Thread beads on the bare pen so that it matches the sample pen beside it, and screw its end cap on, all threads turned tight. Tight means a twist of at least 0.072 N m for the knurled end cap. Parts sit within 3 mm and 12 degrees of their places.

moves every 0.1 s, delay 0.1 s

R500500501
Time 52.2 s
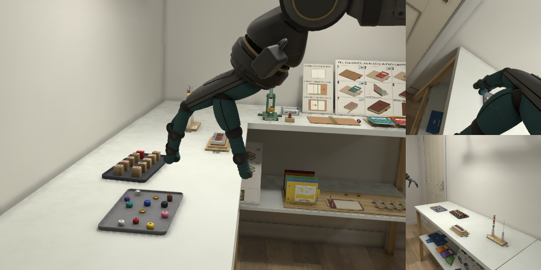C513 R502536368500600500415500552080t513490603i518589604m503590605e604494348

B501499501
B504495502
R500499502 B508490504
B512484506
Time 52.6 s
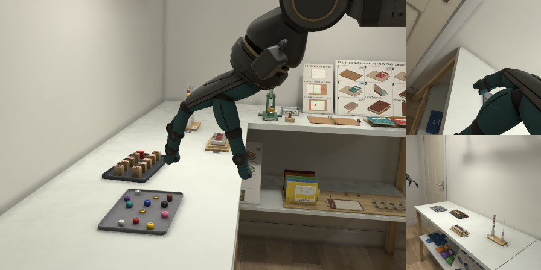C513 R502536369500600500414500551080t513490603i518589604m503590605e604494350

B516479509
B520475511
B523470513
B527466514
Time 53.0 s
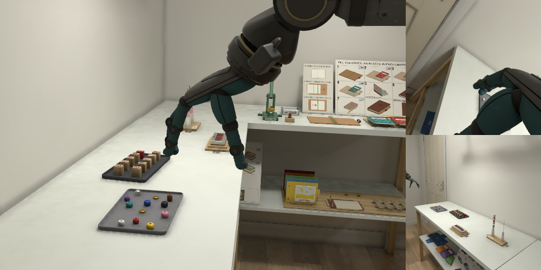C513 R501536378500600500413500549080t513490603i518589604m503590605e603494362

B530462516
B533458518
B536454520
B539451521
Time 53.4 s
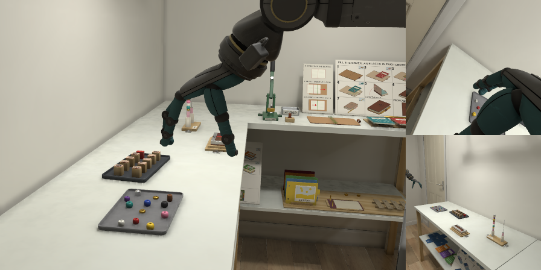C513 R499536393500600500410500544080t513490603i518589604m503590605e602494382

B541449522
B543446523
B544444523
B545443524
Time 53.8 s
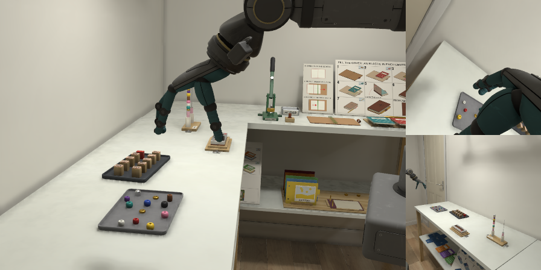C513 R494536415500600500407500537080t513490603i518589604m503590605e598494408

B546443525
B547442525
B547441525
B547442525
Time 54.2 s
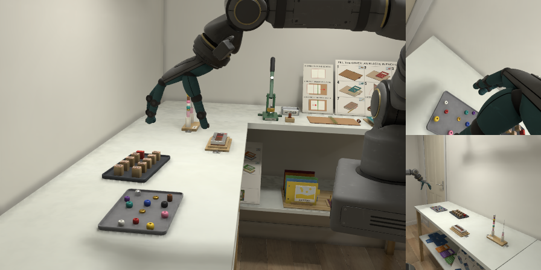C513 R488536433500600500405500531080t513490603i518589604m503590605e592494436

B546443525
B545444524
B543446523
B541448522
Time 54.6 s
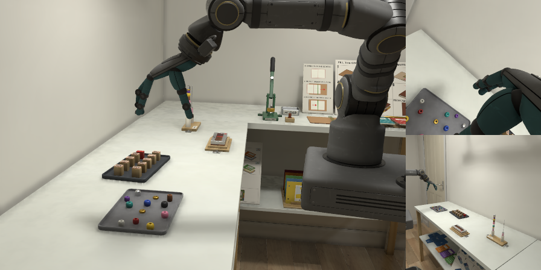C513 R480536454500600500403500523080t513490603i518589604m503590605e584494463

B539451521
B537453520
B534457518
B531461517
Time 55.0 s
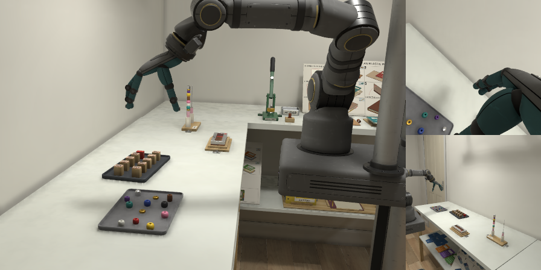C513 R473536470500600500402500518080t513490603i518589604m503590605e576494485

B528465515
B524469513
B521473511
B517478509
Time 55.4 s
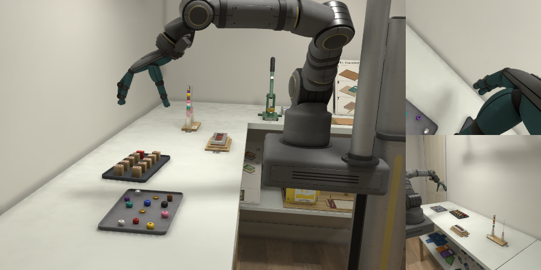C513 R468536478500600500401500514080t513490603i518589604m503590605e570494499

B513483507
B509488505
B505493503
hold
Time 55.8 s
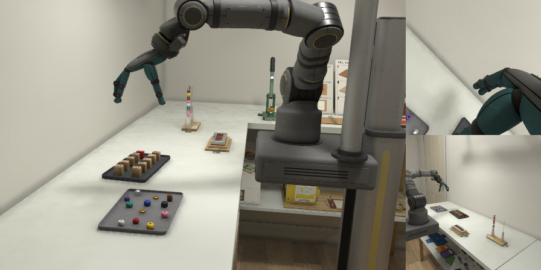C513 R466536483500600500401500513080t513490603i518589604m503590605e567494505

hold
hold
hold
hold
Ri499500500m500496500
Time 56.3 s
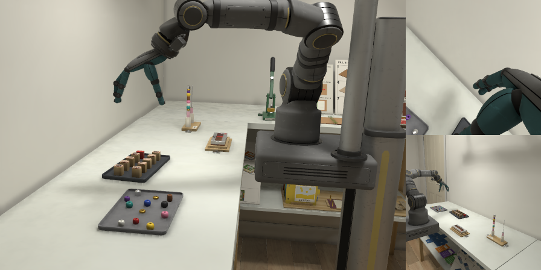C513 R466536482500600500401500513080t513490603i518589604m503590605e567494505

Ri498500500m500476497
Ri496500500m501455480
Ri496500500m501455466
Rm501472462
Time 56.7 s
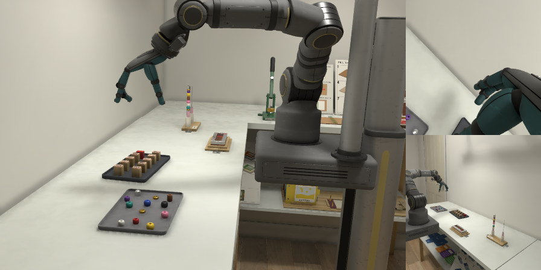C513 R466536482500600500401500513065t513490603i514589604m504547588e567494505

Rm501489476
hold
Rm500499496
hold
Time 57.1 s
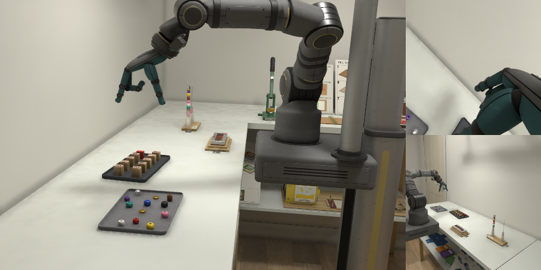C513 R466536482500600500401500513059t513490603i513588604m505536563e567494505

R500498501
R500493502499498500500
R500485504497495501500
R501476507496491501500e504484513
R502468510494488502500e506479519
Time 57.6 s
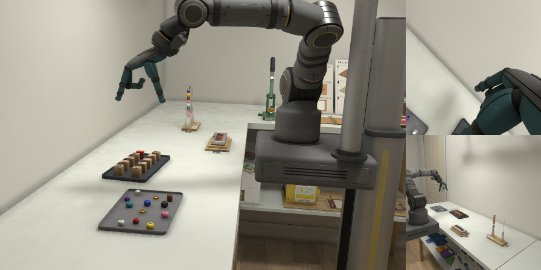C513 R466534483500600499400500510060t513489603i513588604m505537563e568491507

R503460514493484503500e508474525
R504453518492482506500e511470533
R506447520491481509500e516468540
R510448518492483511500e520470543
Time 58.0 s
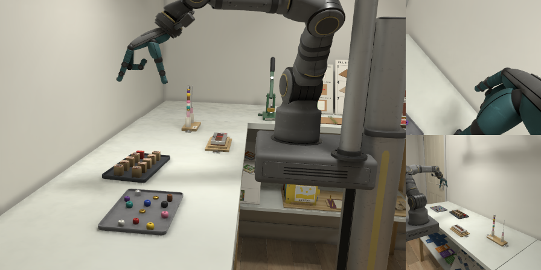C513 R467521487496599491400495493060t513489603i513588604m505537563e571482517

R513453515493486512500e521474544
R513462513494488512500e519477544
R511472513494489510500e514480545
R507485513494489507500e507482546
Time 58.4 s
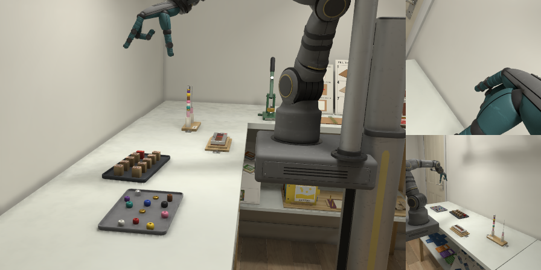C513 R471506491485597481404481478060t513489603i513588604m505537563e578474531

R503499512495490504500e499485546
R500514509497490502500e490487544
R498529505499489500500e482490541
R498543500501488498500e475493535
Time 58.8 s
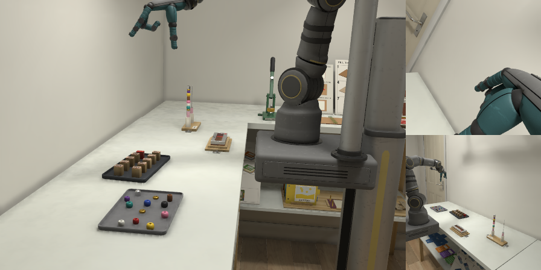C513 R472505494482595474409474468060t513489603i513588604m505537563e576470545

R499556495504488496500e470496527
R502565491506487495500e467498519
R507571488509487495500
R511573486510487495500
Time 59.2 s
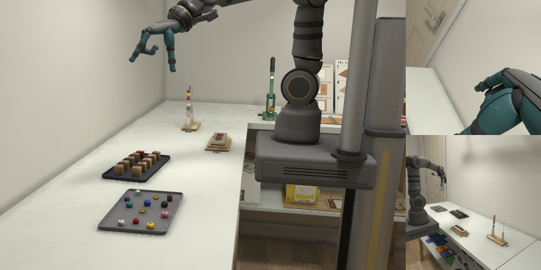C513 R472523492489597476413479455059t513489603i513588604m505537563e566469552

R515572487511487495500e468504498
R518568488511487496500e471505493
R519563490511488496500e476506489
R519556492511489498500e480506487
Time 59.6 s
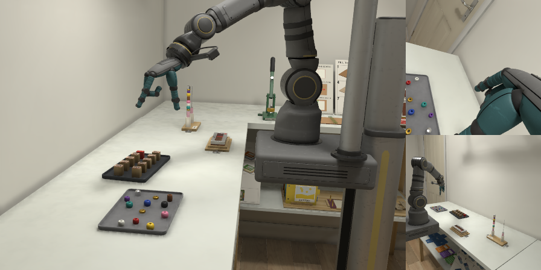C513 R477546488497599487420490441059t513489603i513588604m505536563e557470551

R517547495510490498500e484506487
R515537497508492499500
R511526499506494499500
R507516500
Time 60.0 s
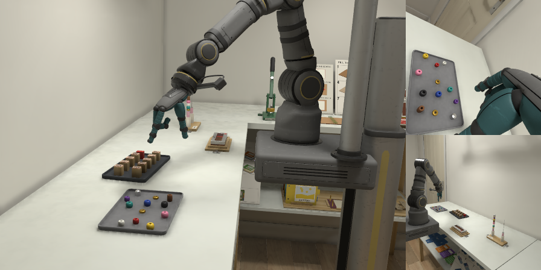C513 R483561486500600498426498432059t513489603i513588604m505537563e552472548

R504508500502498500500
hold
hold
hold
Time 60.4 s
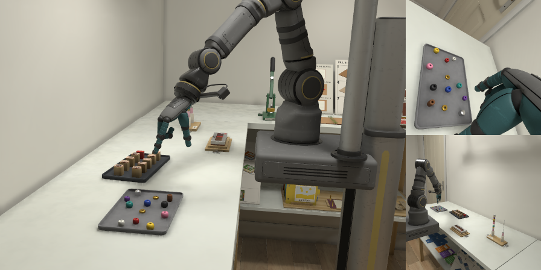C513 R484564486500600500428500430059t513489603i513588604m505536563e552472547

hold
hold
R499499502
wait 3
R494509496500503500500t500501500i500499500
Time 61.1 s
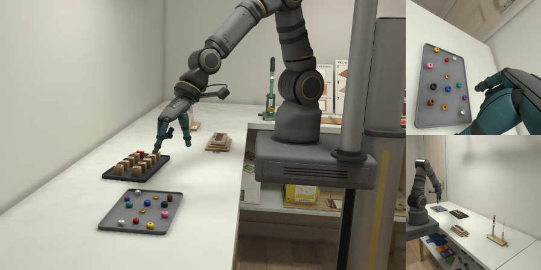C513 R484564487500600500428500431059t513489603i513588604m505537563e552472547

R488520491500507500500t500506501i500493500
R480536483500512499500t500509499i500488493
R475546479500515500500t500512494i500489490
R478546482500513500500t500513488i500490487
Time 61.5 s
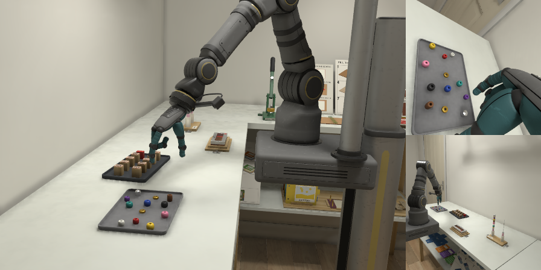C513 R478575481501600500420501440041t513501601i513573598m505536563e546476538

R485539488500509501500t500511488i500490492
R492525495t500511492i500489496
Rt501511496i501490499
R498505500t501510498i501494499
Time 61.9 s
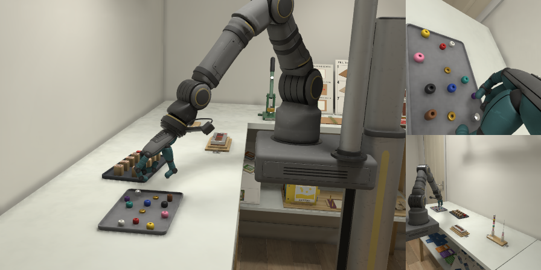C513 R476583479501600500417501445023t513513591i514562592m505536563e542482529

Rt501509499i501494499
Rt499500500i500497499
Rt500505498i501491496m500500498
Rt500498500i500499500m501500500
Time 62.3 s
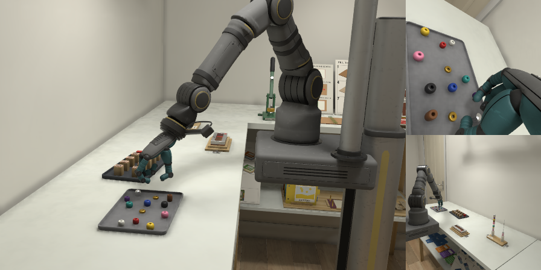C513 R475584479500600500417500445012t514521590i515554589m505536562e542482529

Rt501502500i500500501
R500501501t500502500i500498501m500500501
R500507501t500501500i500501501
R501515501t500502499i500498499
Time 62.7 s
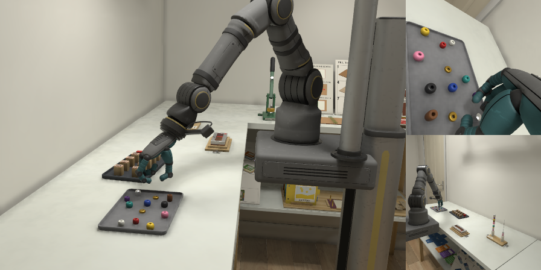C513 R475584479500600500417500445010t514522590i515554591m505536562e542482529

R500522501t500500501i499502501
R500525501
R500522501
R500517501i500501500
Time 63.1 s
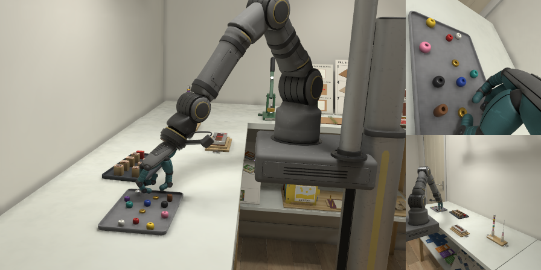C513 R476591479500600500417501445011t514522591i514556592m505536562e539486526

R500511501
hold
hold
Rt500503500i500498501
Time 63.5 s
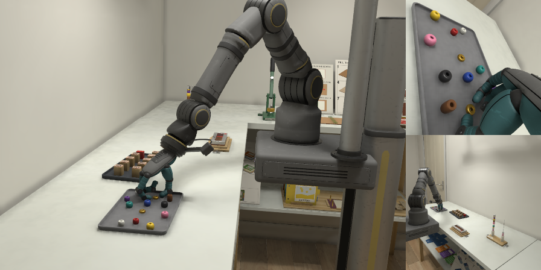C513 R476594479500600500417500445011t514522591i514556591m505536562e538487525

Rt501505500i501496501
hold
R500502501500500500500i500495500
R501502502t500502500i500495500
Ri500495500
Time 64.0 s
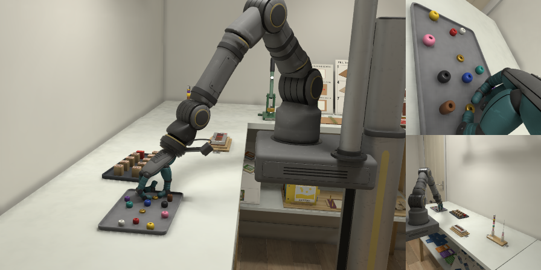C513 R475594479500600500416500445004t515527591i515553591m505536562e538487525

Ri501495500
Rt500502500i501495500
Rt500499500i500499500
Rt500501499i500498499m500500499
